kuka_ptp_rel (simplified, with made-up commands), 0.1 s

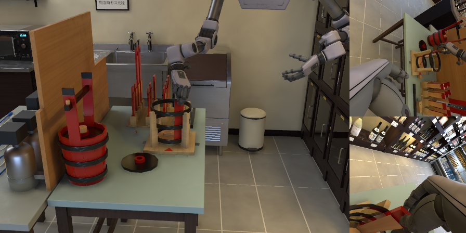R joints 28 6 68 25 -65 -58, 623 -285 240, 14 -20 -97, 68 74 -5, 3, tips 15 39 124, 21 57 125, 5 56 125, -12 43 56, -28 40 50. L joints -28 40 128 90 -60 55, 278 163 363, -30 -95 -8, -72 17 67, 96, tips 15 12 123, 26 -105 124, 5 -106 125, -16 -106 122, -40 -102 103. Torso joints 785. Base. Camera 2154 190 795, -89 -29 -37, -31 95 0

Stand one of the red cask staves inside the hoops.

R: PTP_REL {A1 0.13, A2 -0.30, A3 -1.49, A4 -0.72, A5 0.89, A6 -0.44}
R: GRIP(0.0)
L: PTP_REL {A1 -0.08, A2 0.04, A3 0.03, A4 0.01, A5 0.05, A6 -0.02}
